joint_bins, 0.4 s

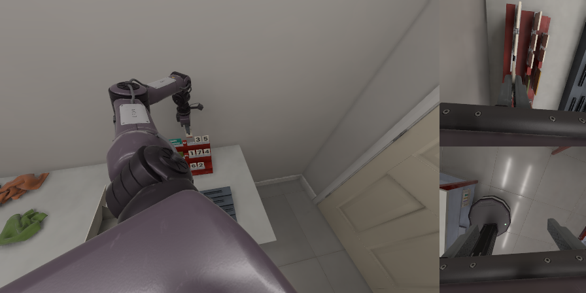R joints -19 125 23 122 -71 28 140, 399 -319 444, 0 0 -100, 0 -100 0, 110. L joints 37 90 -52 55 -78 8 -149, 299 717 284, -1 0 -100, -42 -91 1, 3. Torso joints 929. Base. Head 57 46. Camera 99 70 840, 37 58 -73, 84 -55 0

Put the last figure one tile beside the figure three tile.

128 128 128 128 128 128 128 255 127 125 127 124 130 128 127 0 128 128 128 128 128 128
